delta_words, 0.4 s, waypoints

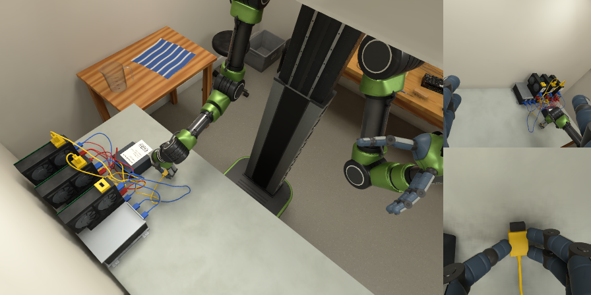R -172 1055 560, -1 100 0, 92 1 -40, 15, tips 0 -15 143, 12 18 146, -12 17 145. L 365 468 262, -91 29 -29, -38 -34 86, 126, tips 0 75 145, 12 -74 147, -12 -74 147. Base. Camera 1934, 6 83 55, 100 -7 0

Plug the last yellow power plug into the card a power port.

R right 17 down 1 away 13 cw 3 open 3t500498500i500502500m500502500 L right 0 B500500500
